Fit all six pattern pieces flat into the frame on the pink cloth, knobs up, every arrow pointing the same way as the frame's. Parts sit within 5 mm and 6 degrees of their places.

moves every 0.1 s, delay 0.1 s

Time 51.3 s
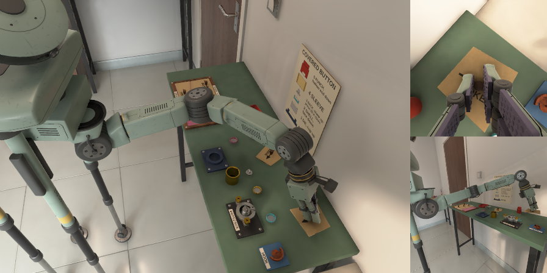C548 R571700360537589475444500417011e492671441

R471496551500483501500
R471498552500483501500
R471500552501483501500
R472501552501483501500
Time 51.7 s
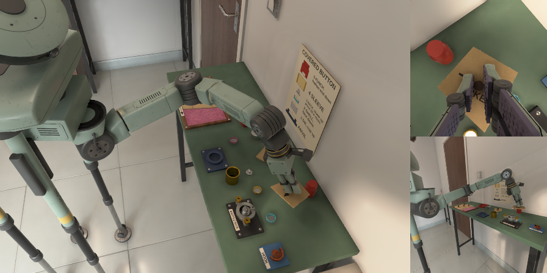C548 R560697380542589484465500406011e484670460

R471501553500483501500
R471500552500483501500
R471500552500483501500e469502532
R471501551500483501500
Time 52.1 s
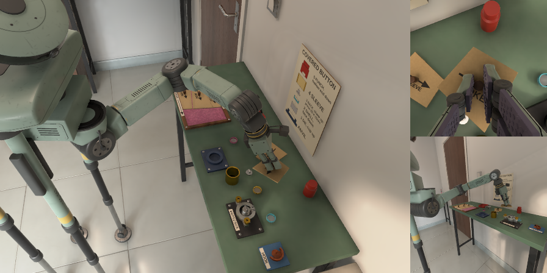C548 R549697402544589494488500401011e472668477

R471501552500482501500
R471501552501482501500
R471500553501483501500
R471500552500483501500
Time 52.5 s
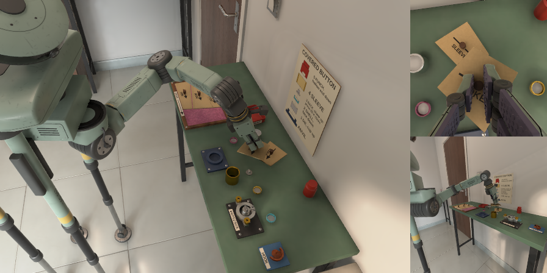C548 R537697423544589505512500401011e457669489

R471500552500483501500
R470501552500482501500
R471501552500483501500
R472501551500483500500e454491512
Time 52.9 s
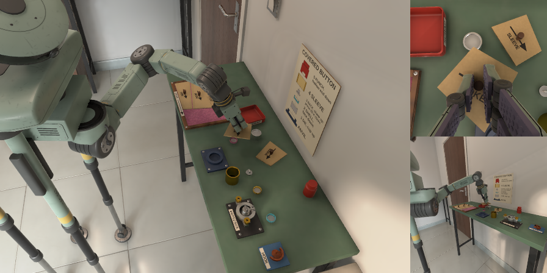C548 R525697445541590516536500407011e441670498

R471503551500483500500e451489510
R471506550500483501500
R473513547500484501500
R475519545501485500500
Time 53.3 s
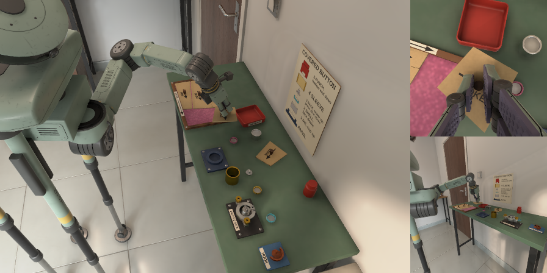C548 R514698466537590524557499418011e422668503

R481523533501489500500
R487526522500493500500
R494523511500496501500
R498515503
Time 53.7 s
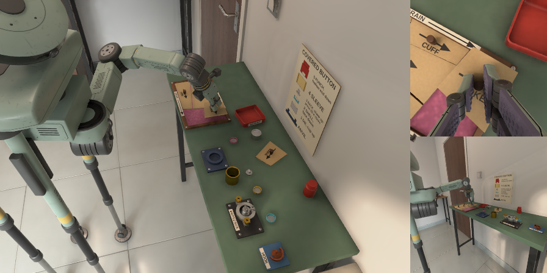C548 R506708481532590530569500428011e410673505

R500507500
hold
hold
hold
